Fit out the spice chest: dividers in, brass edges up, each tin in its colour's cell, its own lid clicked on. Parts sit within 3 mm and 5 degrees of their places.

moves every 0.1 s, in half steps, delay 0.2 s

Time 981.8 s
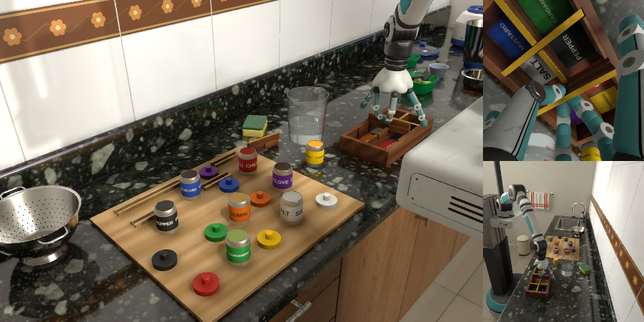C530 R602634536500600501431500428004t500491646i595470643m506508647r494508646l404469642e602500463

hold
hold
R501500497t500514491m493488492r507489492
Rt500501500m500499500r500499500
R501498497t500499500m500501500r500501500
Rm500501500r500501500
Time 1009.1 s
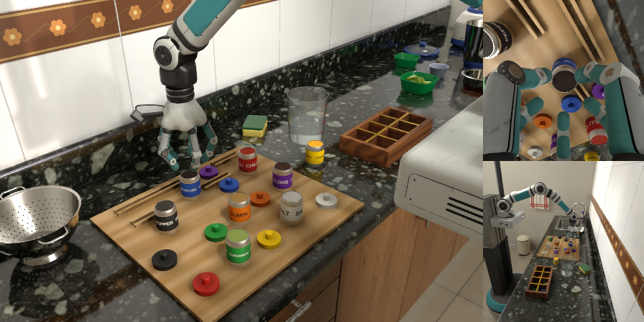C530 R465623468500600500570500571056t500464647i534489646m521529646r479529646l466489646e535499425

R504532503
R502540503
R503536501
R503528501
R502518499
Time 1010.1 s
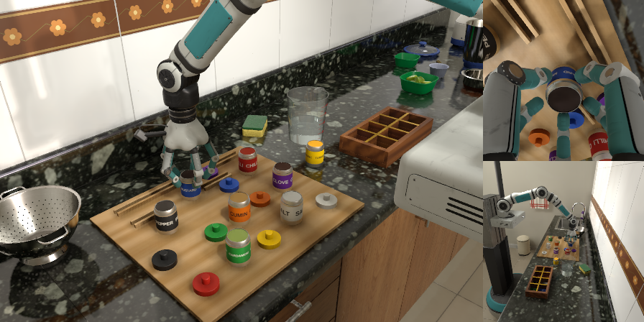C530 R466635469500600500570500571056t500464647i534489646m521529646r479529646l466489646e532507427

Rt500502500i499500500m499500500l501500500
Rt500505500i496501500m497497500r502497500l505501500
R503500501t500508500i493502500m495494500r505494500l508503500
Rt500505500i491503500m495492500r506492500l504502500
Ri496501500m498497500r502497500l505502500
Ri499500500l502500500
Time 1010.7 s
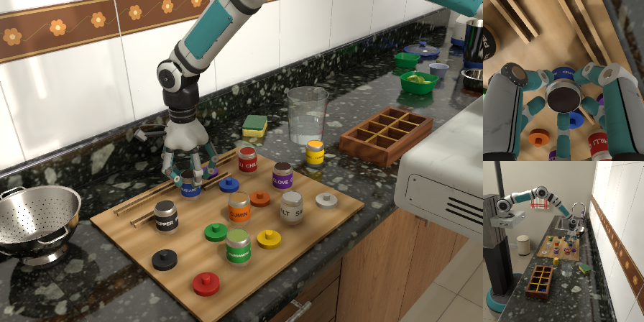C530 R466635469500600500570500571049t500468647i531490646m519526646r480527646l470490647e532507427

R503496498t500506497i494502497m496495497r504495497l508502497
R503488498t500510496i488504494m493489494r507490495l513504494
R504476500t500512495i485505493m491487493r509488493l516505492
R511458503l515505493
R524446507
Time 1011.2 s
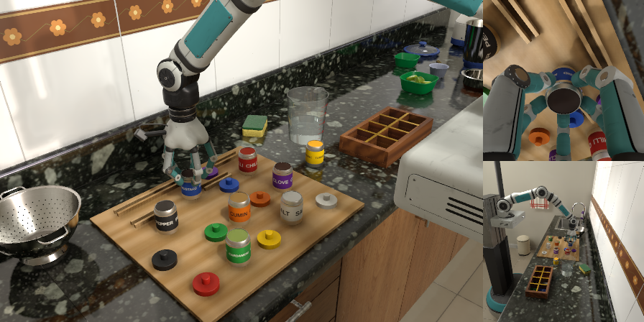C530 R466634469500600500570500571043t500471646i528491646m517524646r482524646l472491646e532506427

R553442517l514505494
R583446525
R604456536
R613466543
R616472545
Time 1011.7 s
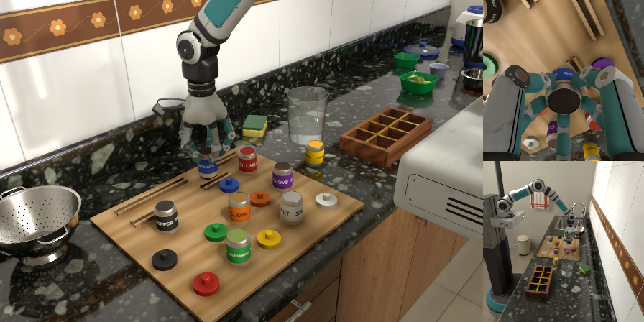C530 R483620474500600500570500571042t500471646i528491646m517524646r483524646l473491646e544489428

R617476550
R616480552
R617484554
R615488555
R614488558
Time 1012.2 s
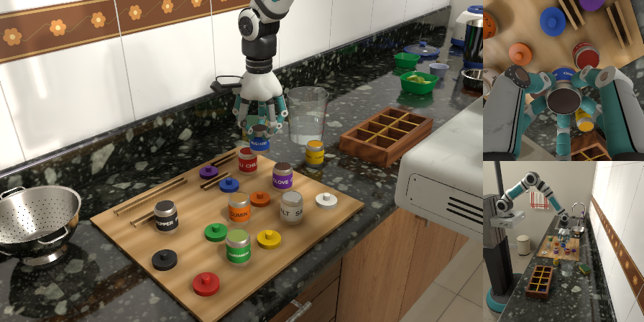C530 R514614488500600500570500571042t500471646i528491646m517524646r483524646l473491646e560478433

R614490561
R614492561
R610494563
R609494565
R608496568
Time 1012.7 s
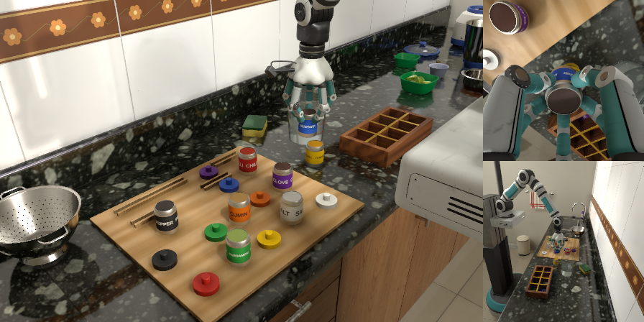C530 R545612505499600500570500571042t500471646i528491646m517524646r483524646l473491646e576476441

R607498569
R605500570
R605500570
R604502573
R601504575
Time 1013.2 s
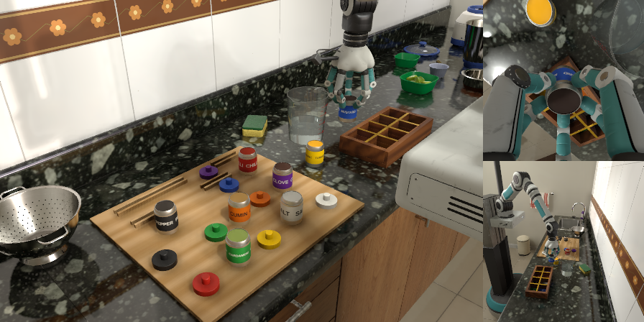C530 R572612523500600500570501571042t500471646i528491646m517524646r483524646l473491646e587480448

R598508578
R596510579
R593514577
R586520573
R569526562
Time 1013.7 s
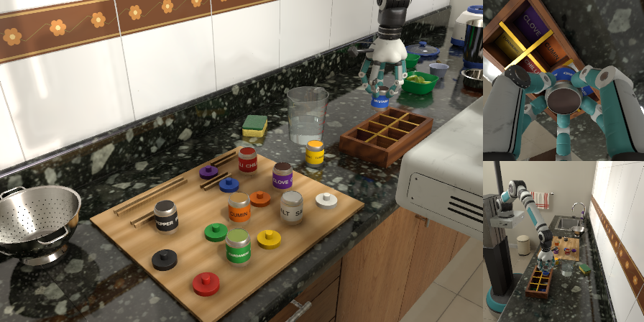C530 R599615545500600499570501571042t500471646i528491646m517524646r483524646l473491646e600493459

R552528549
R529526527
R512520509
R503508501
R500500500
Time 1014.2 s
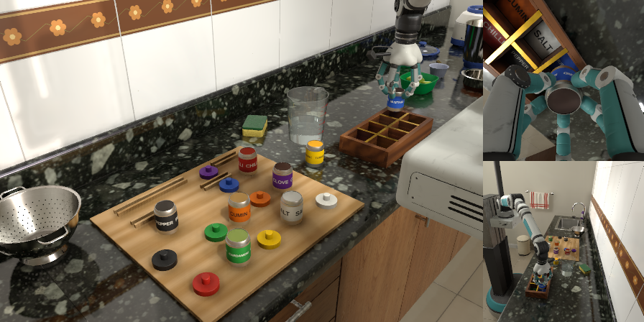C530 R614623559500600499570501571042t500471646i528491646m517524646r483524646l473491646e608513468

hold
hold
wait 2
R497496495
R496496493
hold
